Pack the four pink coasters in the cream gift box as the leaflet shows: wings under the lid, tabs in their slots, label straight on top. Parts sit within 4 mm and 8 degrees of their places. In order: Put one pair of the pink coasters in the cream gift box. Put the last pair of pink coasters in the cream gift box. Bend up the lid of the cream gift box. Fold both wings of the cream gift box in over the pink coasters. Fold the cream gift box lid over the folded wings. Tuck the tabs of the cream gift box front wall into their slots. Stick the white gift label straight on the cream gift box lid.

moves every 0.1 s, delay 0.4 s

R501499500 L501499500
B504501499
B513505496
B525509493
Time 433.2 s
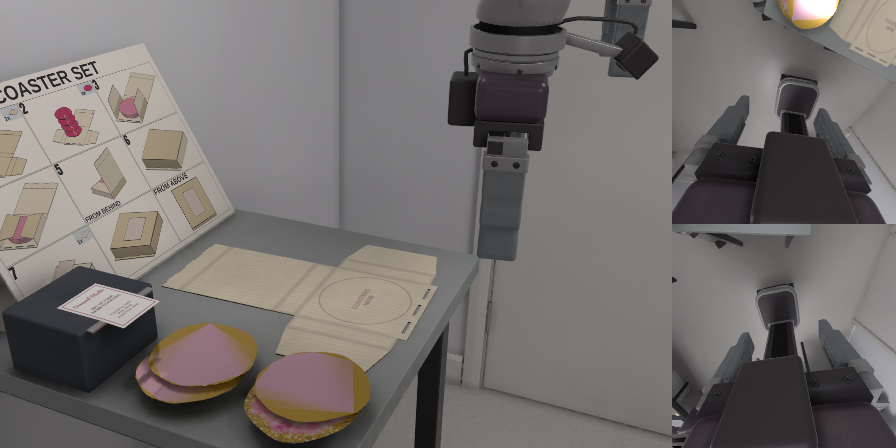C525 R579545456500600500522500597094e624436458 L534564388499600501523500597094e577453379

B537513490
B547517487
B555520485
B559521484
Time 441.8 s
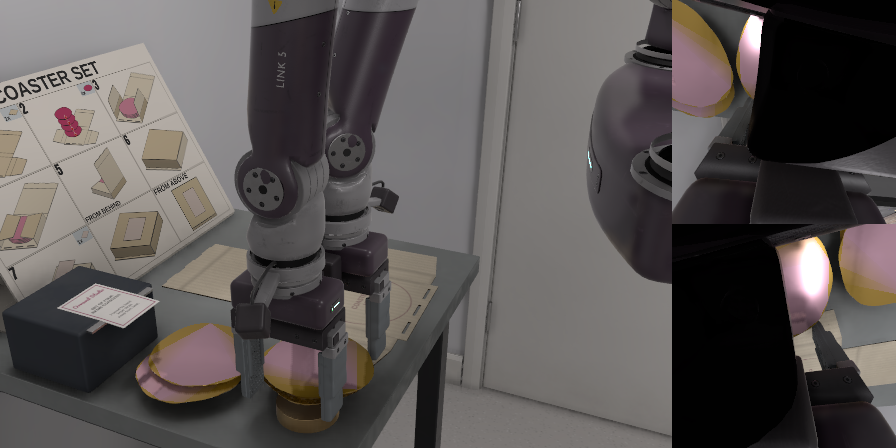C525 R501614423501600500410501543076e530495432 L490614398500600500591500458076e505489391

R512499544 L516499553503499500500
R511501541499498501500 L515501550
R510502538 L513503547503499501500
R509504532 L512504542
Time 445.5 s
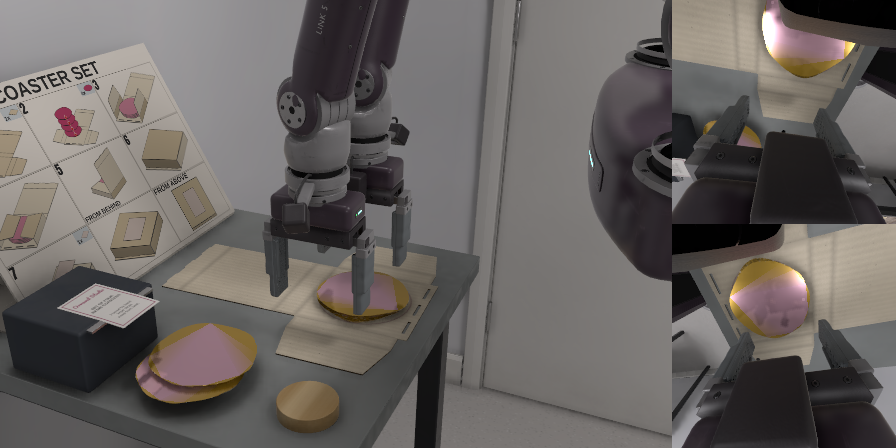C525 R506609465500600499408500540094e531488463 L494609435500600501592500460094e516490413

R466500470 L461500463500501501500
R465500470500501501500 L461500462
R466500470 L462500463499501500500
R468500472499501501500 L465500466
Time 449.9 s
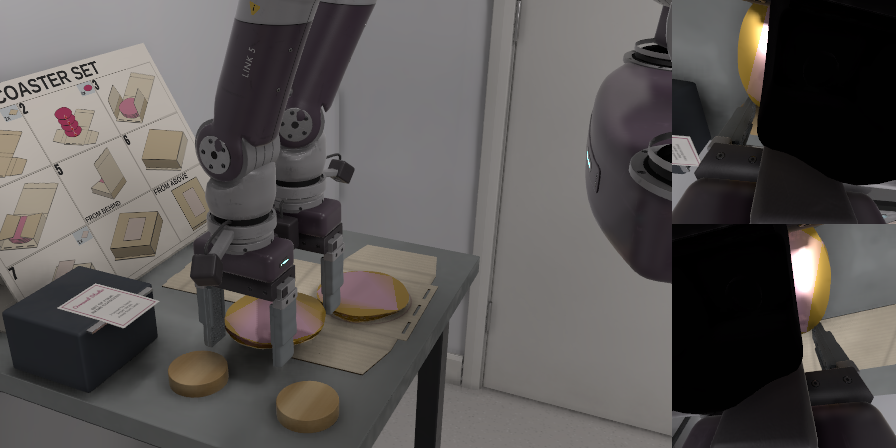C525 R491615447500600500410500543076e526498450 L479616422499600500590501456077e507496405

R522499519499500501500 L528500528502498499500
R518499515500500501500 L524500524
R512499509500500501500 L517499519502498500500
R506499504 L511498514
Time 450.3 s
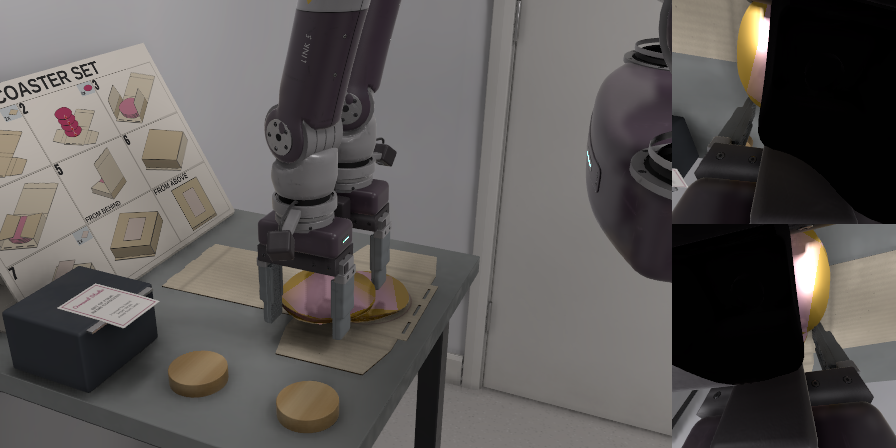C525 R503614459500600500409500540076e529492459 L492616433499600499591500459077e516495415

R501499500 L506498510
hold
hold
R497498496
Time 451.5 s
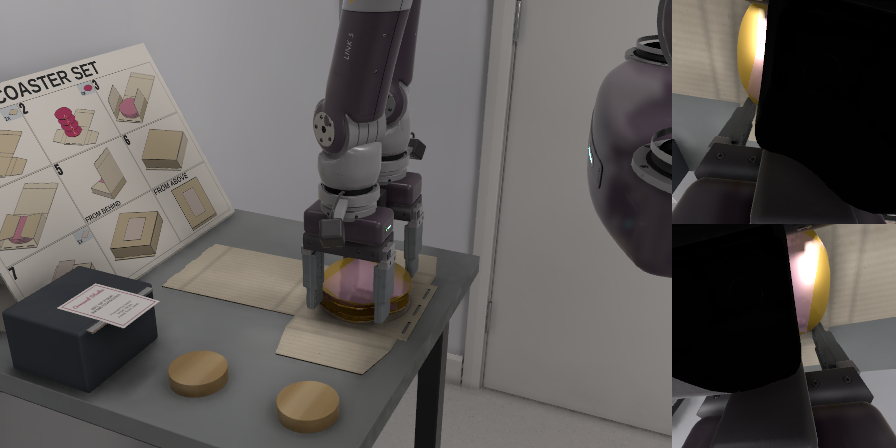C525 R514617471501600500408501538076e529492468 L505618444499600499592500461077e523497422

hold
R500499499500500501519 L500499500501500500518
R501498500 L500498499
R502497502 L500497496
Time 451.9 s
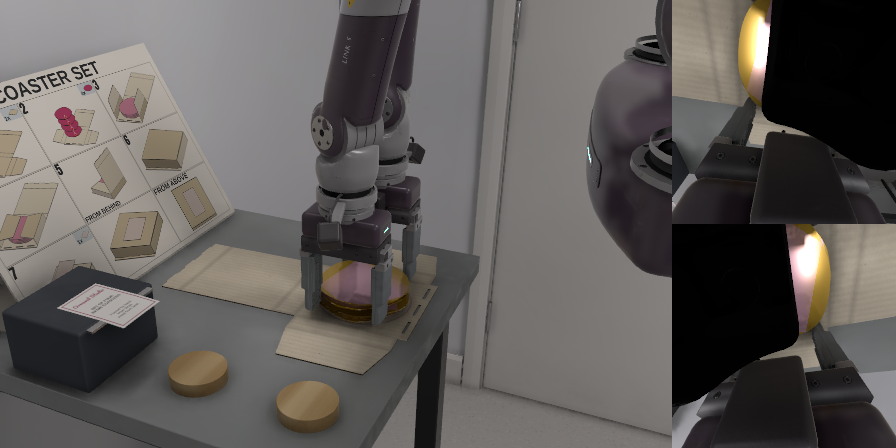C525 R514618472500600500408500539075e529493469 L504619445500600500592501461076e523498422

R503496505 L499497493
R505495511 L498498487
R503495516500500499500 L497499482
R488497520 L497500482
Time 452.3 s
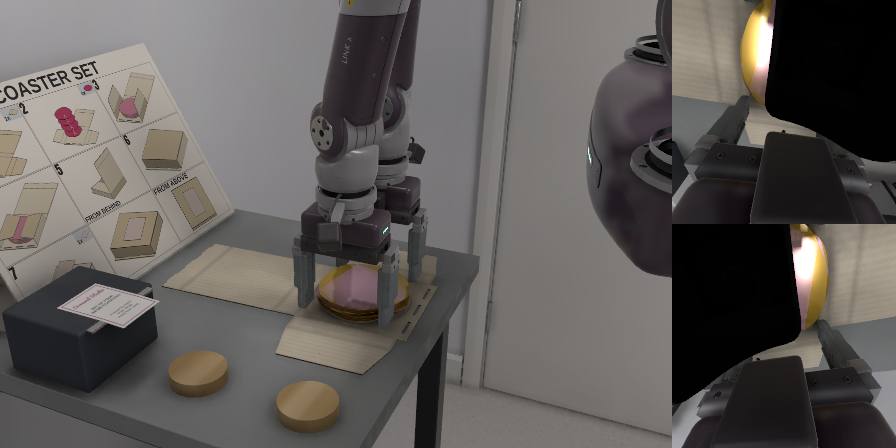C525 R514618472499600500408499539094e529493469 L504618445499600501592501461094e522497422

R470500521e499504508 L496500485e490498495
R459501521500501500500 L496500488
R457502520500502500500 L496500489
R457502520 L497500490
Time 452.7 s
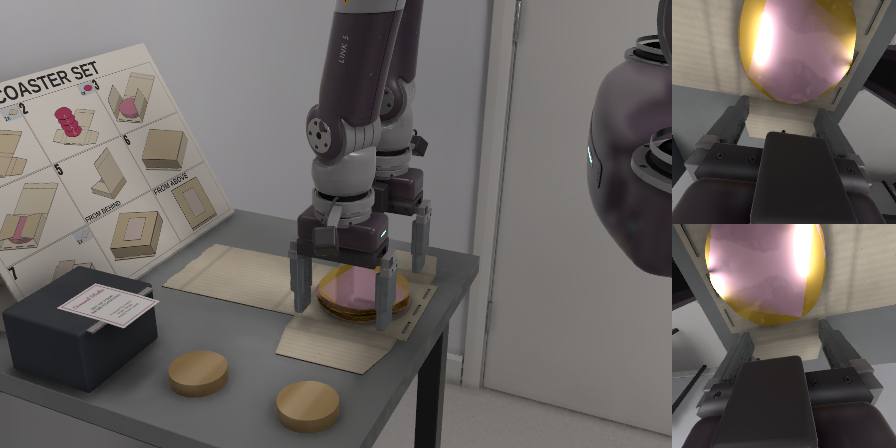C525 R515616476499600499408500539094e531492472 L503618440500600501592501461094e521496419

R457501519501502501500 L497500489
R457501519 L497500489
R458502519501502501500 L497501490
R465506515 L498504492
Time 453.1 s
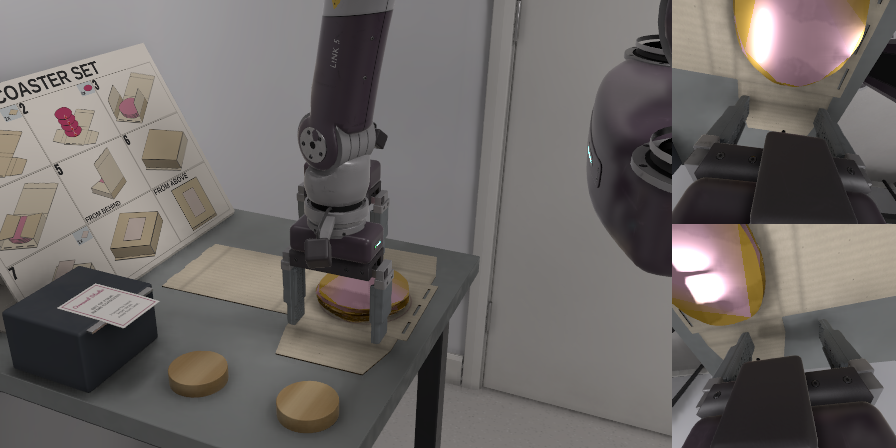C525 R502617484501600499408501540094e529497477 L501618435500600501592501461094e518495417

R475509511500501501500 L499508494
R488508505 L500508496
R497506501 L501506498
R500504499 L501505499
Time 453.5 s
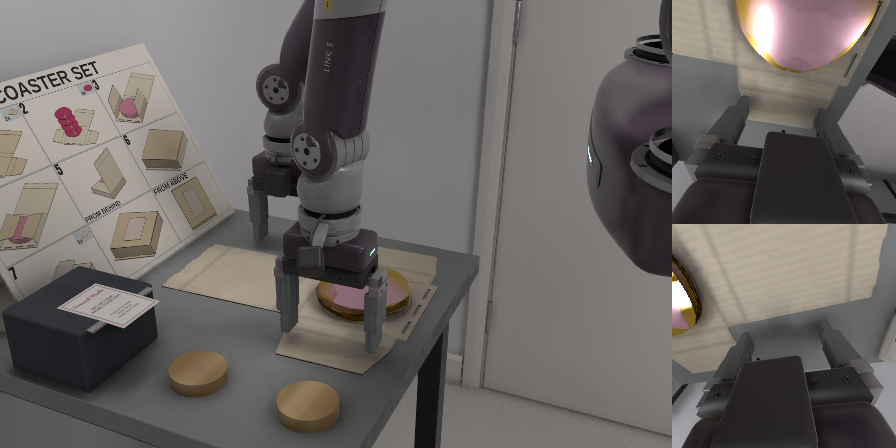C525 R482618494501600500409501542094e525509480 L499618430499600501592501461094e516495414

R500506499 L501506499
L501507499
hold
hold
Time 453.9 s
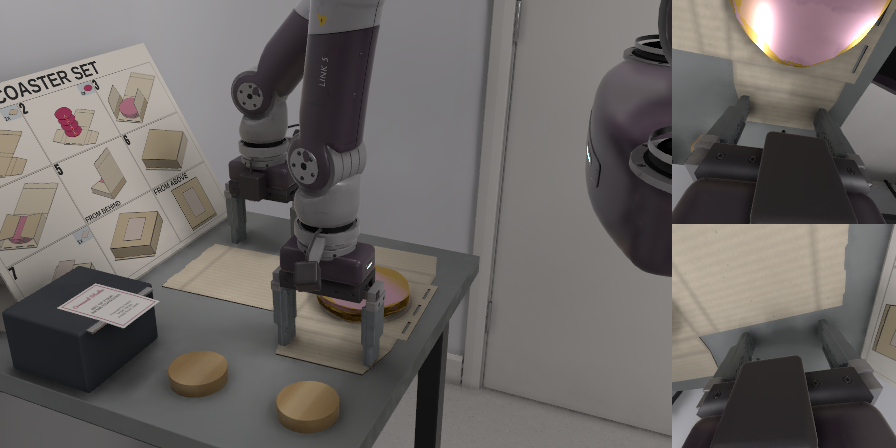C525 R475621497500600500410500543093e524517481 L499622429499600501592501461094e514498414

R500503496
R498501494
R497501492
R498500492
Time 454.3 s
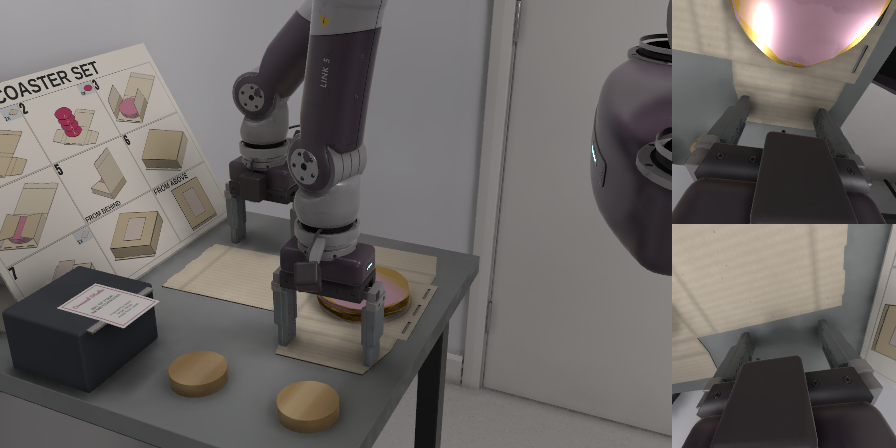C525 R475621497500600500410499543093e524519480 L499622429500600501592501461094e514498414

R499497494500499500500
R499494496500497500500
R498493495499495500500
R498494495498493501500
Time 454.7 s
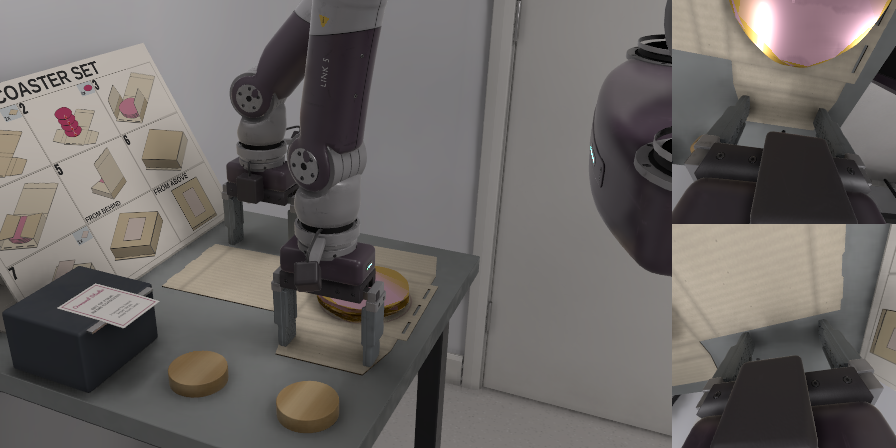C525 R474621496500600500410499544094e524518480 L499622429500600501592501461094e514498414

R498495495494493504500
R499496496490494507500
R500496496487494508500
R501496497487494509500
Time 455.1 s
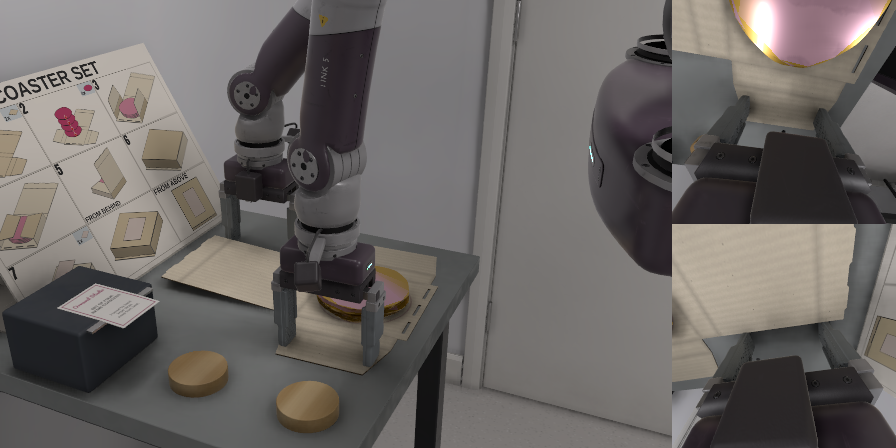C525 R473619494499600500408499538094e523517479 L499622429500600501592501461094e514498414

R501496497487494510500
R501496497487494510500
R501496497487494509500
R501496497487494509500
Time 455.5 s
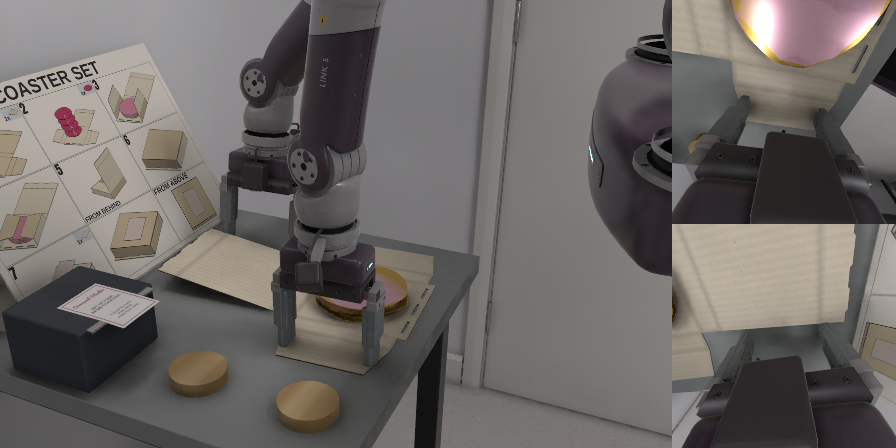C525 R472618494490598486405495530094e525515483 L499622429500600501593501463094e514498414

R500496498487494509500
R500496498488495509500
R500497498492497506500
hold
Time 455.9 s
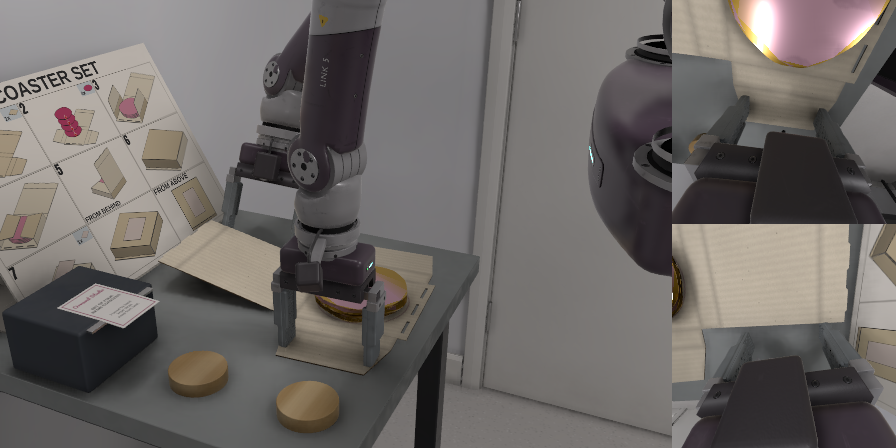C525 R472616494480593469404487525094e529515490 L499622429500600501593501463094e514498414

hold
hold
R502493499499498501500
R505486499499497502500
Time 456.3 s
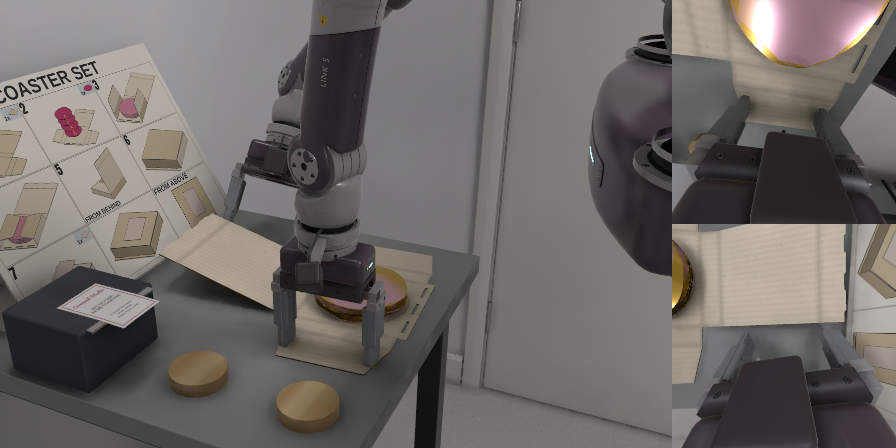C525 R472615493472583452404480521094e532520495 L499622429500600501593501462094e514498414

R506483498499497503500
R507482497499498502500
R509480496499498501500
R511478494
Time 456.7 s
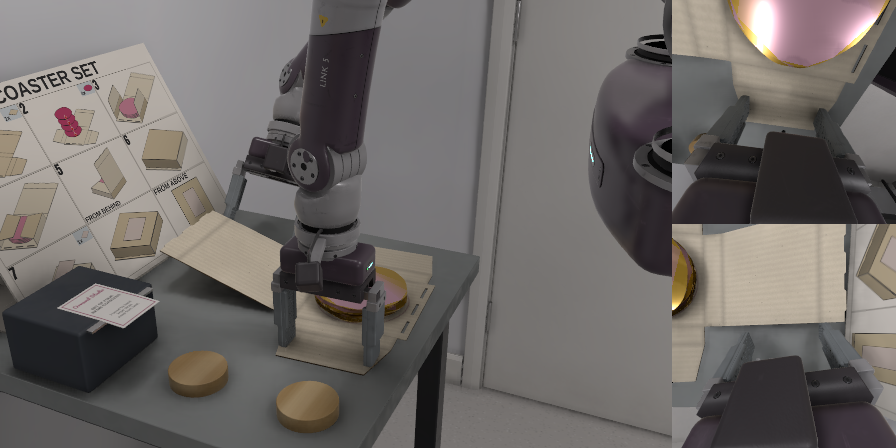C525 R472614493472583452404480521094e532520496 L499622429500600501593501462094e514498414

R515476492500499499500
R518476491501499498500
R521475489502500498500
R522476488502500498500
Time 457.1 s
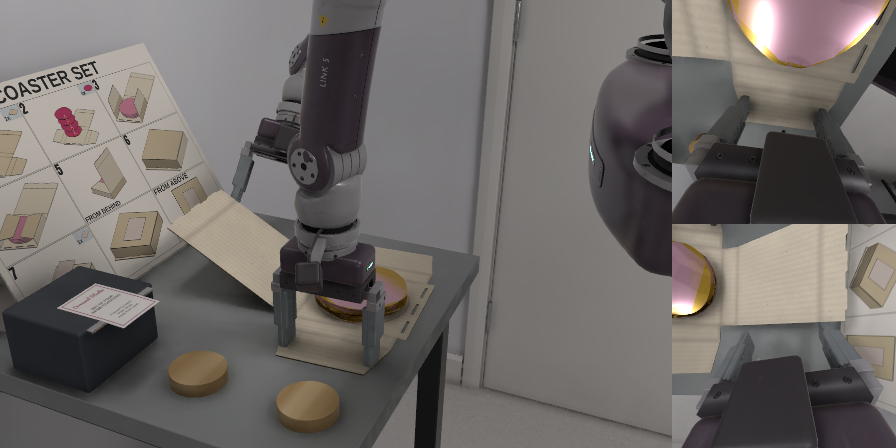C525 R476606492471581450404477518094e534511496 L499622429500600501593501462094e514498414

R515485491 L501507500501501500500
R506495496
R501500498500499498500
R500500499500499499500 L501507500500501500500
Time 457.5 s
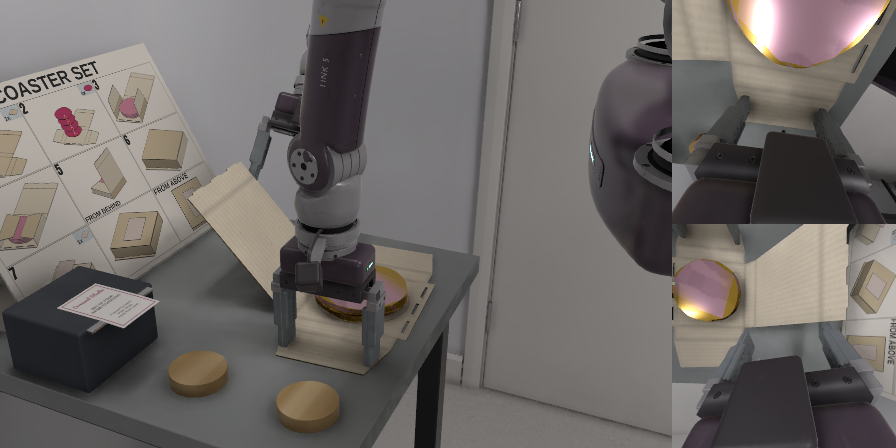C525 R484595489471583452404478518094e537497494 L499622429500600501593501462094e514498414

hold
R501499499
R503498498
R517491493503500498500
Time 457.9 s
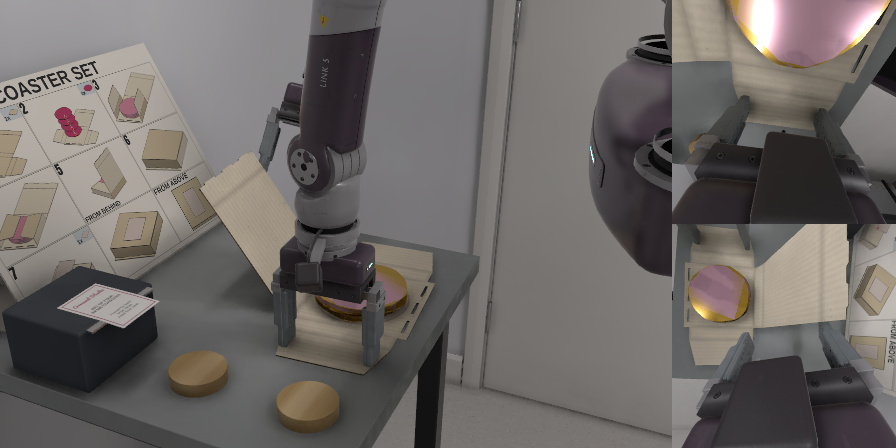C525 R486593487473584452404479518094e539491493 L499622429500600501593501462094e514498414

R532484488505501496500
R542482484505501495500
R544485482505500495500
R543491483504499496500
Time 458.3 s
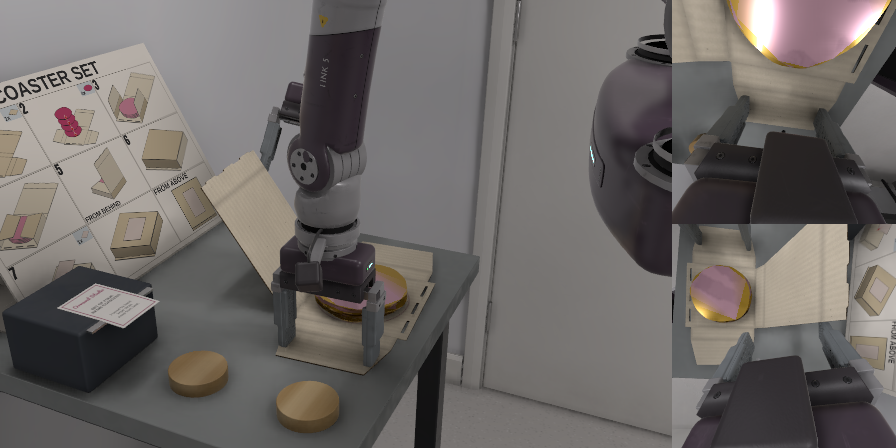C525 R488592487473584452404479518094e539491493 L499622429500600501593501462094e514498414

R542495483503499496500
R540499484
R534501487500499497500
R510496499501500496500
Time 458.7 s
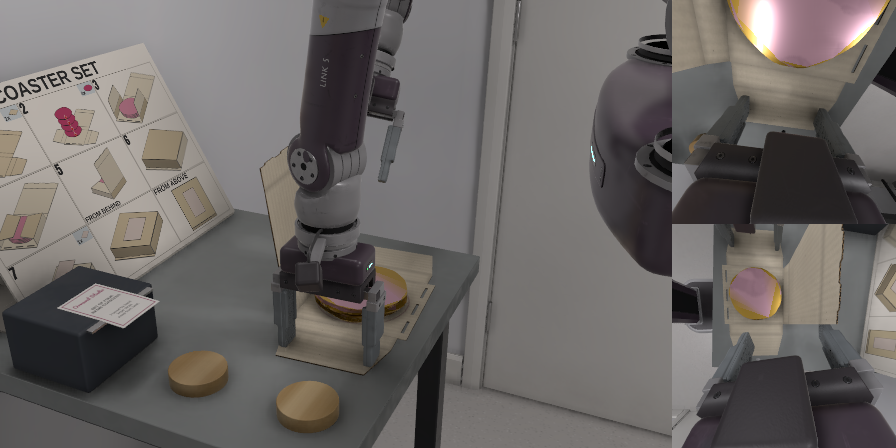C525 R505586481477589460403483518094e547477487 L499622429500600501593501462094e514498414

R486492513503502495500 L500505499
R485499526506504494500 L500501498501500499500
R498512534509506492500 L499496496501499499500
R510528533512507492500 L498491494
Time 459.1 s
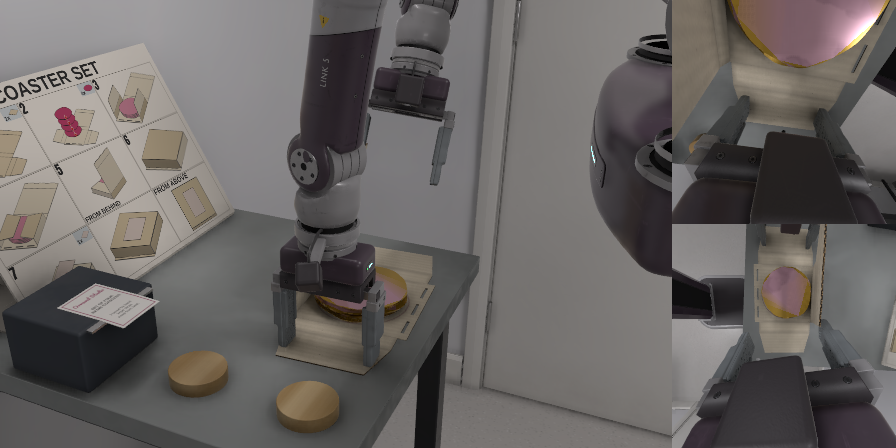C525 R519586475480590461403485517094e554471484 L499622429500600501593501462094e514498414

R518541527514507492500 L498488492500499500500
R520546520514507492500 L498489489500499500500
R518546516514508492500 L496491485500498500500
R514543512513509493500 L493495479500497500500
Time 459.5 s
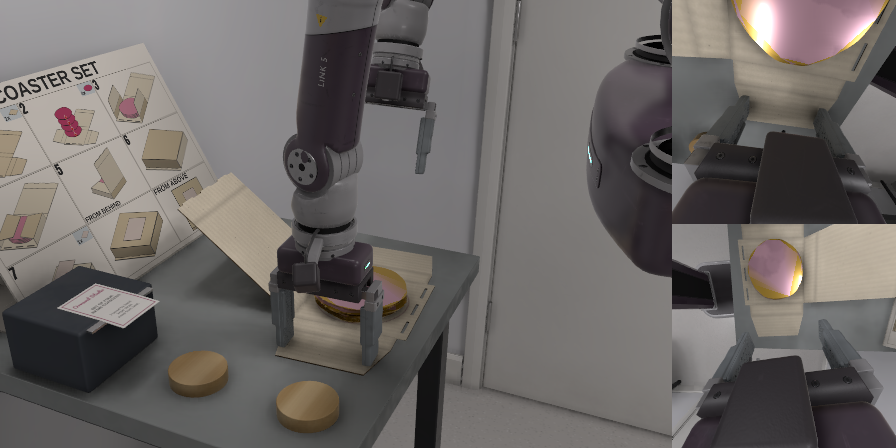C525 R515588487487595471403494523094e551471486 L498621428500600502593500463094e514497413

R510538507511509495500 L492498475500496499500
R506523502 L495500482
R503508499503502500500 L499500493
hold
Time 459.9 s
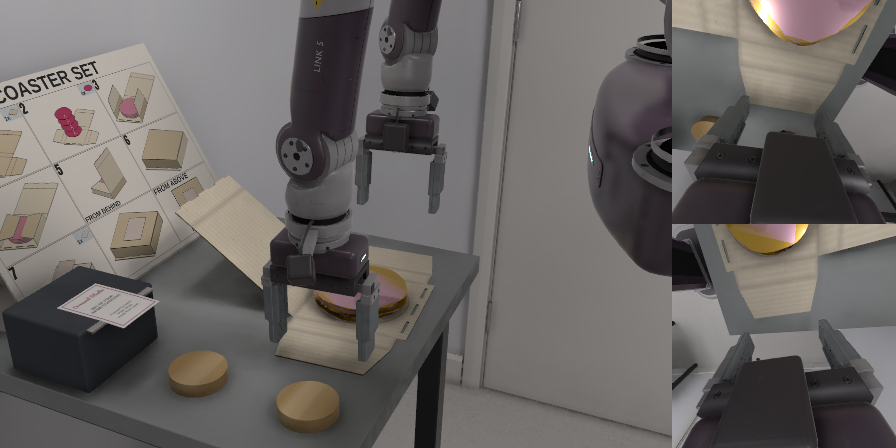C525 R523607496497599490406500533094e544482490 L496616423500600502594500465094e513493410

hold
hold
hold
R501499499 L500500498
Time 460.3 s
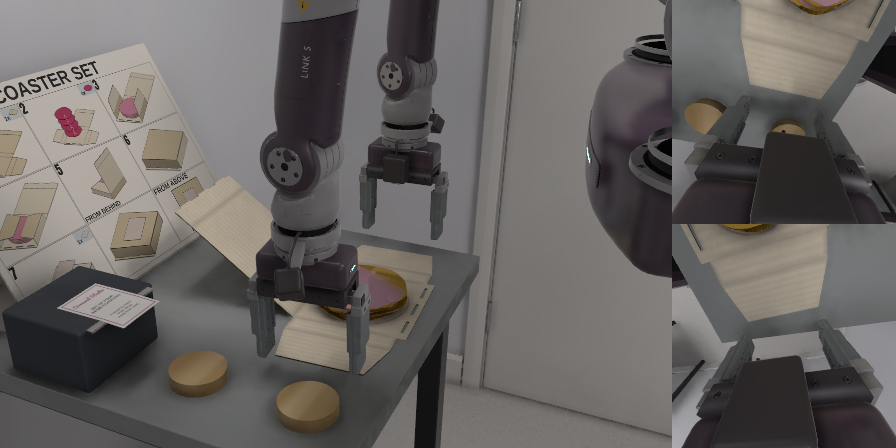C525 R524615497500600498408500540094e538490491 L494617417501600502595499468094e510492405

L500501498
L500500498
R501500499
hold
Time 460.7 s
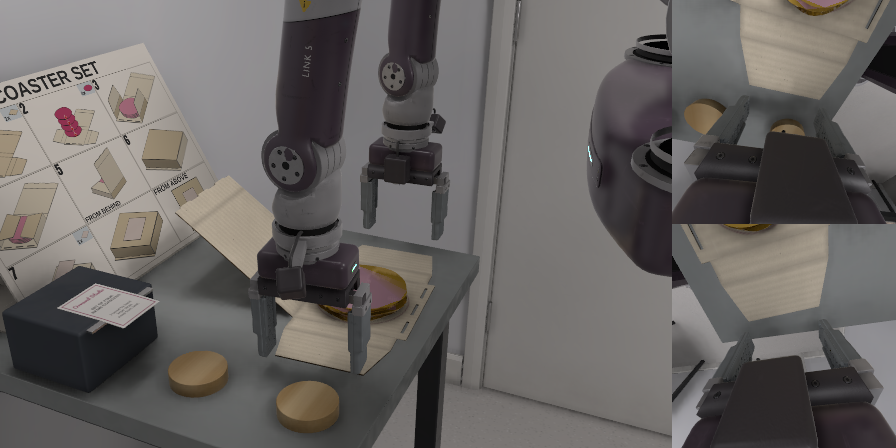C525 R524615497500600498408500540094e537490491 L494617417501600502595499468094e510492405

hold
R501508499500500500481 L501508500500500501481
R500516499 L500516501
R500515499 L500516501
R501509499 L500509500
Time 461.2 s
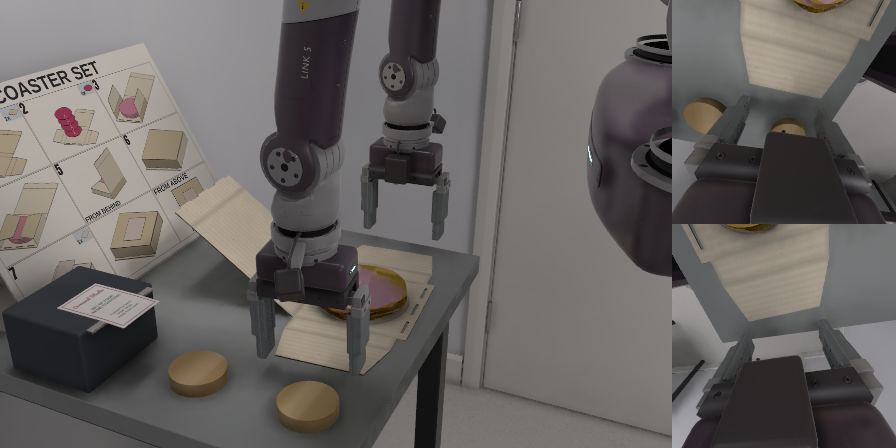C525 R525615497500600498408500540094e537490491 L494617417501600502595499468094e510493405

R501503499 L501504499
R501501499
hold
hold
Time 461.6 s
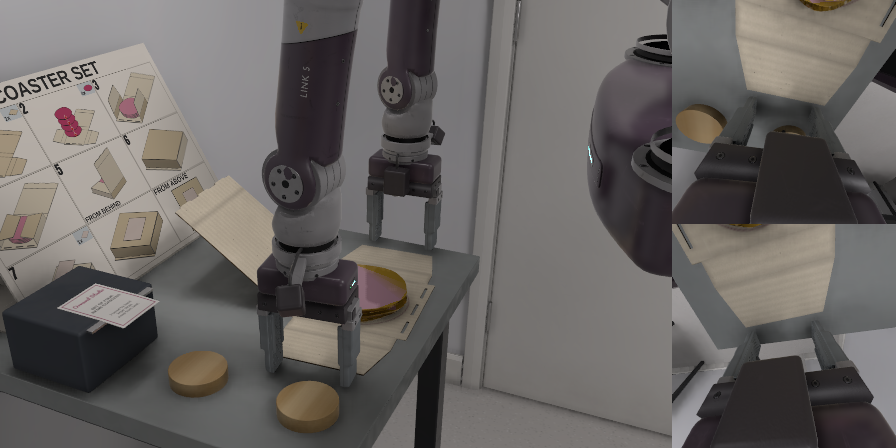C525 R524621497500600498408501540075e536495491 L494622417501600501595500468075e509497406

R500500498 L502502500
R499500497 L502502501
R499500496 L503501503
R499500495 L503501504
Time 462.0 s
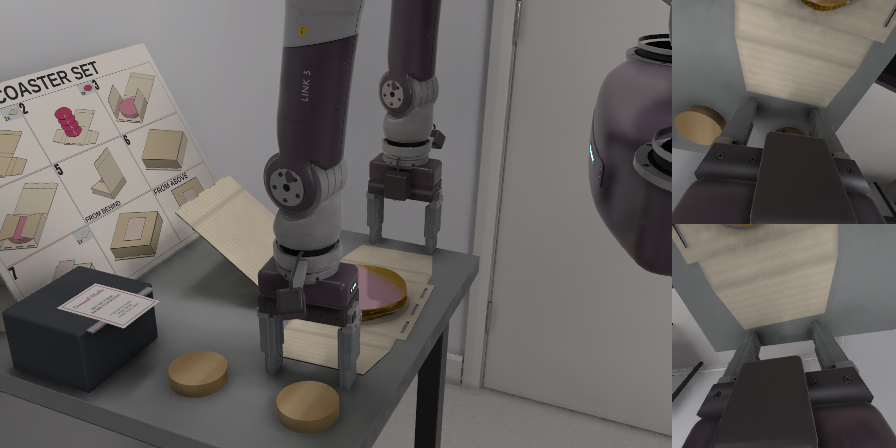C525 R524621497499600498408500540075e536496491 L494622417500600501595501468075e509498406

R499499496499500498500 L502500503500500497500
R500498498498500496500 L502499502499500496500
R500497498497501496500 L502498502499500495500
R500498498497500496500 L502498502500500495500
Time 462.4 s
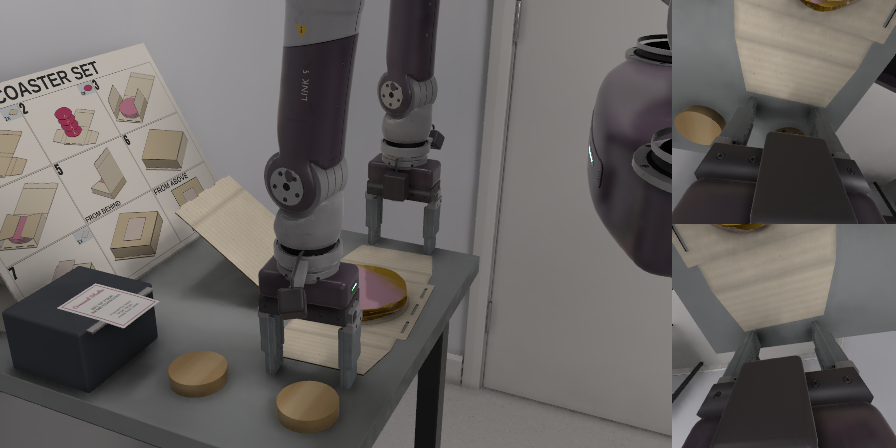C525 R524621496499600499408500540075e536496491 L494622418500600501595501468075e509497406

R499498498498497498500 L502499503500503497500
R499499497499495500500 L501500504501505499500
R499499499500494501500 L501500502501506499500
R500499499500494501500 L500500501501506500500
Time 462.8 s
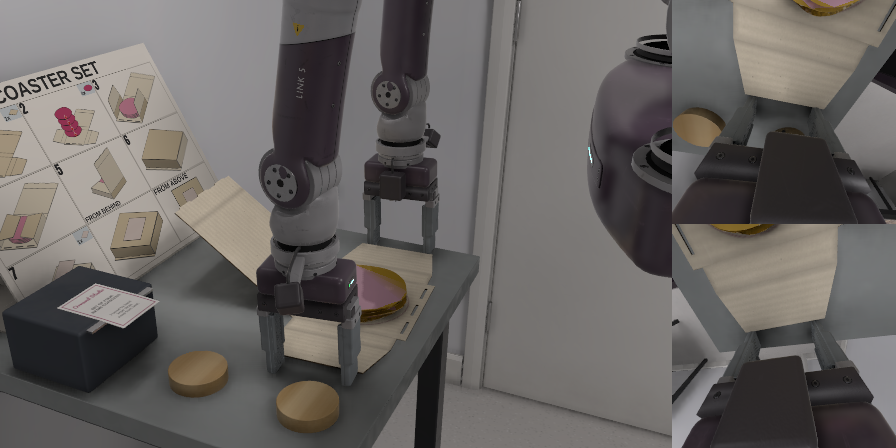C525 R524621496504600497408505540075e534496491 L494622418504600499595496468075e509498407

R499498498500496503500 L501499502502505502500
R500497498501499505500 L501497503503502504500
R500496497501500504500 L501496504503500504500
R500496496500500502500 L502496503502500502500
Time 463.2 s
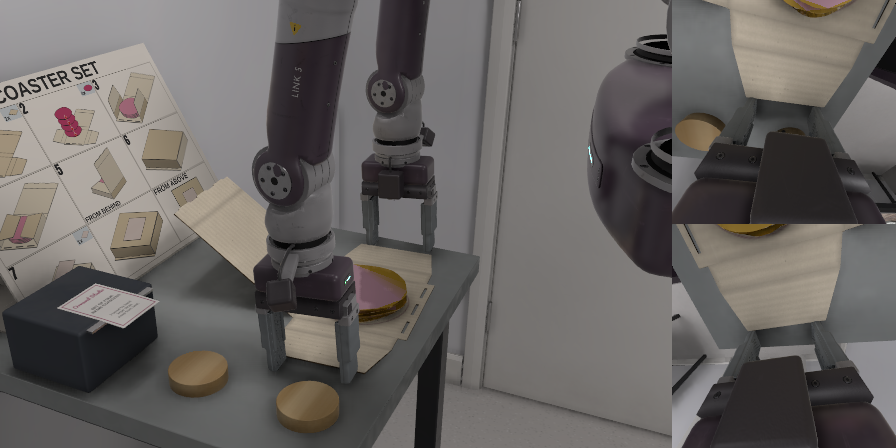C525 R524620496506600496406506535075e534496490 L494621419506600499593494464075e509498407

R499496496500501501500 L502496503501500501500
R499496496 L502495504501499500500
R498493495 L503493504
R498491494499500500500 L503491505
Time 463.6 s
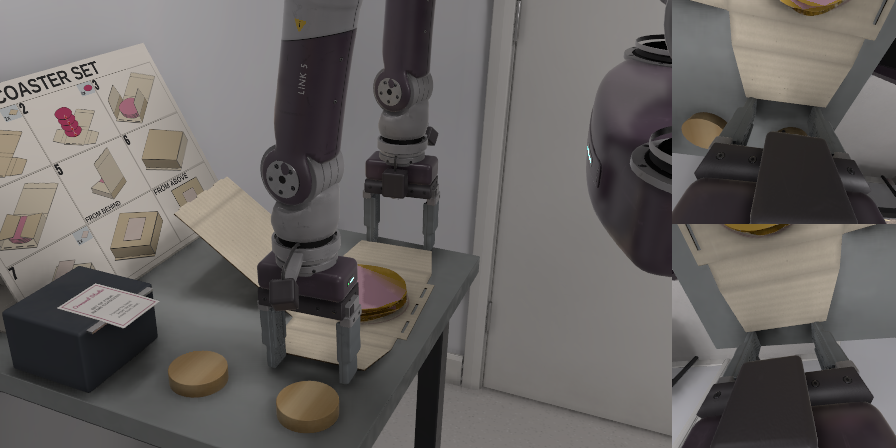C525 R524620496501600498406501534075e535494490 L494621419501600501593499462075e510496407

R498493494 L503493505
hold
hold
hold
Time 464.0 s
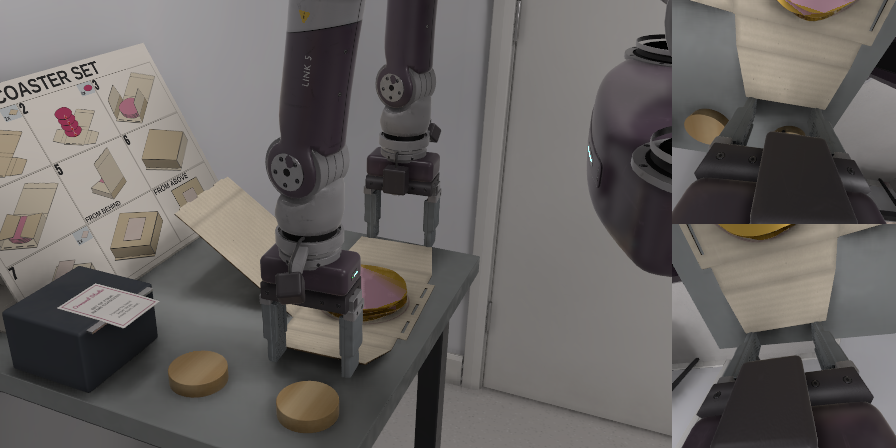C525 R523618495500600499406500535075e535493490 L495619419500600501593500464075e510495407

R498497496 L503497504
R497493494500499501500 L504492506
R497490493 L504489508
R496489491 L505489509
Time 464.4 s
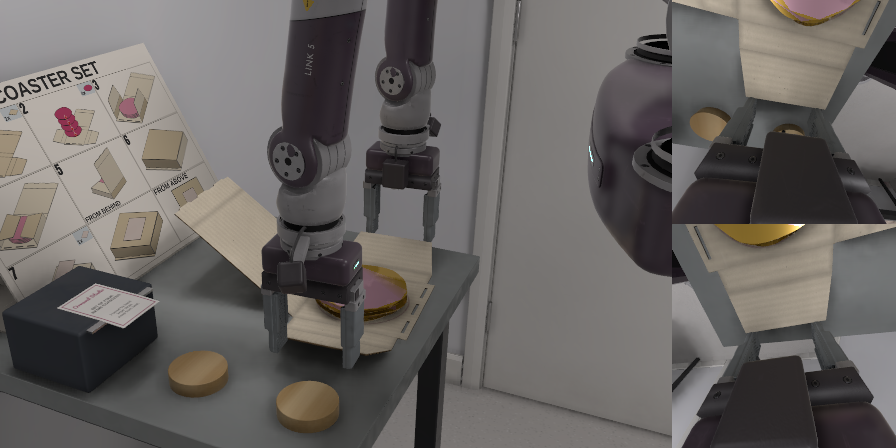C525 R523616494500600499406500535075e535491489 L495617420500600501593500464075e511493407

R495487489 L505488511
R495487487 L506488513
R494491485 L506491515
R494496482 L507497517
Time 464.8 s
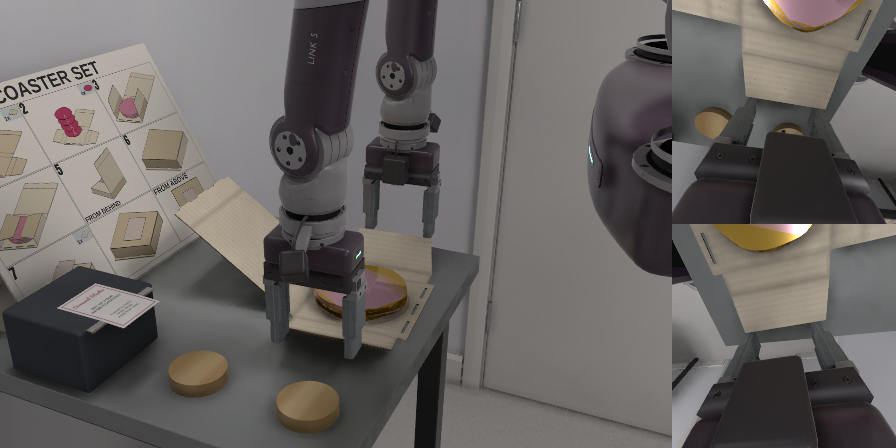C525 R523613493499600499406499535075e536488487 L496614422500600501593500464075e513490408

R494505482 L507506517
R495513485 L506513514
R497517492 L504517507
R500517498 L501517500
